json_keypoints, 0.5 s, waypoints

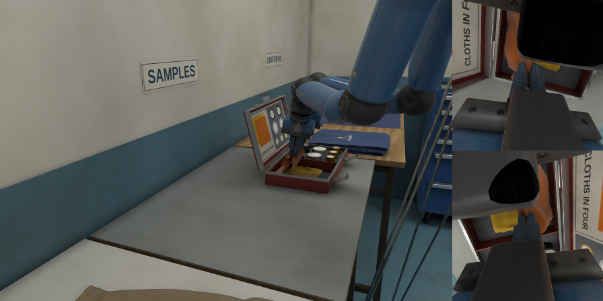R 481 -232 115, 15 26 -95, 97 15 19, 3. L 470 -165 113, 21 -21 -95, -97 -16 -18, 8. Base. Camera 0 891 457, 56 -78 -28, -82 -57 -3
{"right": {"points": [463.1, -263.8, 229.7, 469.8, -234.1, 113.0, 491.9, -230.8, 117.4]}, "left": {"points": [444.4, -139.2, 227.5, 456.3, -166.7, 110.5, 483.5, -162.3, 115.6]}, "base": [0.0, 0.0, 0.000]}

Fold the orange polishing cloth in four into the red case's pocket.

{"right": {"points": [427.8, -269.2, 208.4, 440.1, -239.0, 92.5, 460.2, -236.0, 97.3]}, "left": {"points": [407.6, -145.3, 205.5, 424.8, -170.8, 88.7, 451.1, -166.6, 94.8]}, "base": [-0.1, 0.0, 0.000]}
